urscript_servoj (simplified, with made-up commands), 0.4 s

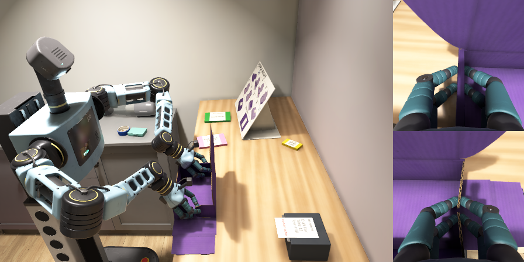R joints 93 42 -115 121 -138 66 2, 496 -117 881, 58 3 -81, 5 -100 0, 0, tips 19 -5 129, 19 7 130, -19 6 130, -19 -6 130. L joints 86 35 -110 117 -151 77 12, 522 105 889, 71 6 -70, 7 -100 -1, 4, tips 18 13 130, 19 -8 129, -19 -9 129, -19 13 128. Torso joints 682. Base. Camera 644 -846 1643, -13 85 -51, 99 9 -9
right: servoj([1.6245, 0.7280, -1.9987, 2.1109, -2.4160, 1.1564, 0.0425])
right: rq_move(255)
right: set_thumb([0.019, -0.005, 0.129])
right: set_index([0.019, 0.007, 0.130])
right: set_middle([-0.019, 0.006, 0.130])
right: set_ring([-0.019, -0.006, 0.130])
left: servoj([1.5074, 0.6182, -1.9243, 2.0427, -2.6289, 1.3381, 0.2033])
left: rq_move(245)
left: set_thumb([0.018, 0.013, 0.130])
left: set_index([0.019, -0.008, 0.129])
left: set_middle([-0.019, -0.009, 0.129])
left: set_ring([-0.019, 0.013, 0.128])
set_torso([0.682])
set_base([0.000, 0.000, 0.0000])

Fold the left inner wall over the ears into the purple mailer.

right: servoj([1.6180, 0.7232, -2.0025, 2.1011, -2.4116, 1.1491, 0.0378])
right: set_thumb([0.018, 0.017, 0.115])
right: set_index([0.019, -0.028, 0.105])
right: set_middle([-0.019, -0.028, 0.105])
right: set_ring([-0.019, 0.028, 0.104])
left: servoj([1.4997, 0.5939, -1.9352, 2.0203, -2.6879, 1.3611, 0.2399])
left: rq_move(255)
left: set_thumb([0.018, 0.006, 0.127])
left: set_index([0.019, -0.001, 0.126])
left: set_middle([-0.019, 0.000, 0.126])
left: set_ring([-0.019, 0.009, 0.127])
